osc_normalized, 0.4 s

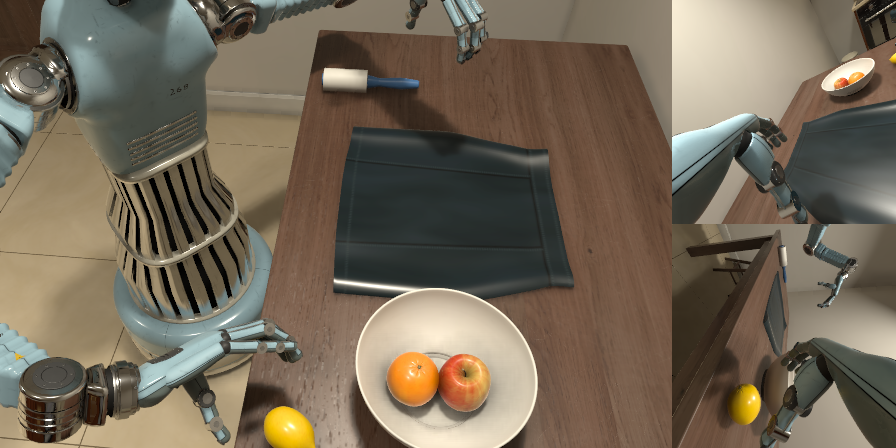R 679 -163 105, 71 22 -67, -25 97 6, 108, tips 16 23 126, 25 155 127, 7 155 127, -11 156 122, -28 156 103. L 407 439 260, 0 0 -100, -100 0 0, 108, tips 16 -23 126, 25 -155 127, 7 -155 127, -11 -156 122, -28 -156 103. Camera 980 -269 824, -49 40 -77, 64 77 0

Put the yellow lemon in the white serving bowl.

[0.027, 0.006, -0.051, 0.004, 0.003, -0.005, -1.00, 0.000, 0.025, 0.003, 0.000, -0.038, 0.000, 0.000, -0.037, 0.000, 0.000, -0.037, 0.000, 0.000, -0.019, 0.009, 0.000, 0.000, 0.000, 0.000, 0.000, 0.000, -1.00, 0.000, 0.000, 0.000, 0.000, 0.000, 0.000, 0.000, 0.000, 0.000, 0.000, 0.000, 0.000, 0.000, 0.000, 0.000]
